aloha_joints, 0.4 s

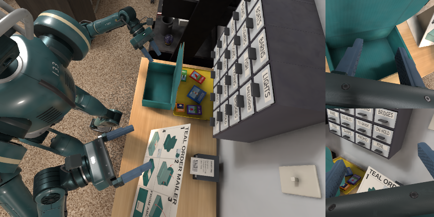R joints 50 37 -19 139 -129 67 7, 440 -86 459, 73 67 -7, 65 -67 36, 110. L joints -26 36 51 136 -98 75 -13, 355 371 227, 75 -37 -54, -36 -92 14, 51. Torso joints 330. Base. Camera 477 -143 917, -1 36 -93, 95 29 10
[-0.456, 0.634, 0.894, 2.366, -1.702, 1.312, -0.221, 0.46, 0.872, 0.643, -0.334, 2.419, -2.246, 1.162, 0.120, 1.00, 0.330, 0.000, 0.000, 0.000]

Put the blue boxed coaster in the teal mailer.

[-0.606, 0.570, 0.860, 2.411, -2.073, 1.357, -0.016, 0.46, 0.872, 0.643, -0.335, 2.418, -2.246, 1.163, 0.121, 1.00, 0.330, 0.000, 0.000, 0.000]
